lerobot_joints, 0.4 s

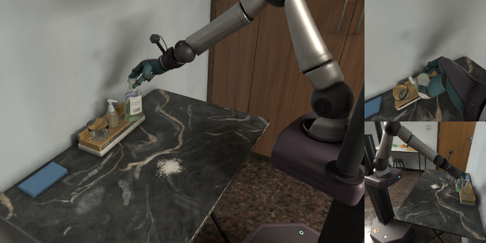R joints 5 39 28 93 54 -8 -6, 689 232 970, 27 69 -67, 91 -41 -5, 28, tips 15 22 125, 24 64 125, 6 66 126, -10 42 56, -22 41 51. Torso joints 627. Base. Camera -175 869 1483, 58 -60 -54, -72 -69 0
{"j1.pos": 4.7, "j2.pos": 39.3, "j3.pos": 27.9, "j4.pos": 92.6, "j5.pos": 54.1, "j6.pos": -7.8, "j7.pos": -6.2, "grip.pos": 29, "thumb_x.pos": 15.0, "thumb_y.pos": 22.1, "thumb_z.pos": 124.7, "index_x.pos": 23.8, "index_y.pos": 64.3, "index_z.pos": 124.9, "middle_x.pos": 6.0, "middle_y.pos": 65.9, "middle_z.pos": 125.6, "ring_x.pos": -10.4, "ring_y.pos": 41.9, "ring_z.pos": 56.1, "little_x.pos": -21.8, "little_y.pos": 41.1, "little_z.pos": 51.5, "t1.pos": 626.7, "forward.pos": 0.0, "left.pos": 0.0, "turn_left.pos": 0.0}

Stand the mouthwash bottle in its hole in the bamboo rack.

{"j1.pos": 5.2, "j2.pos": 52.3, "j3.pos": 21.2, "j4.pos": 69.3, "j5.pos": 49.9, "j6.pos": 16.3, "j7.pos": -12.7, "grip.pos": 14, "thumb_x.pos": 17.0, "thumb_y.pos": 44.8, "thumb_z.pos": 118.9, "index_x.pos": 22.4, "index_y.pos": 54.4, "index_z.pos": 121.7, "middle_x.pos": 5.3, "middle_y.pos": 53.9, "middle_z.pos": 121.5, "ring_x.pos": -10.6, "ring_y.pos": 42.1, "ring_z.pos": 55.7, "little_x.pos": -21.0, "little_y.pos": 40.3, "little_z.pos": 52.3, "t1.pos": 626.5, "forward.pos": -0.1, "left.pos": 0.0, "turn_left.pos": 0.0}
